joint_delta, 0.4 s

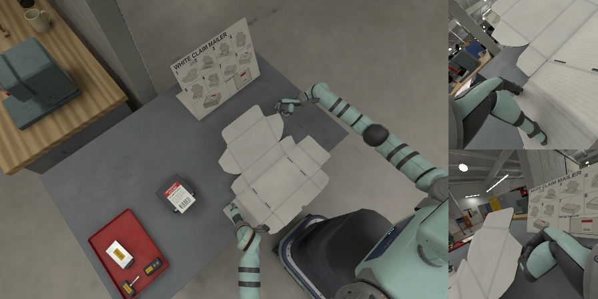R joints 73 31 -23 37 133 -75 14, 701 -110 922, -26 86 -44, 94 32 7, 0, tips 17 37 68, 14 40 105, 5 37 62. L joints 33 76 -31 117 69 -58 62, 510 291 813, 2 -14 -99, -99 14 -4, 81, tips 13 10 103, 18 -89 104, 4 -90 104. Torso joints 175. Base. Camera 462 416 1887, 27 -24 -93, -65 -76 0

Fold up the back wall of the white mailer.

R543497491470523403517500t501501500i500500500m500500500 L504486488485500497492500t501500501i500500500m499500502 T499 B500500500
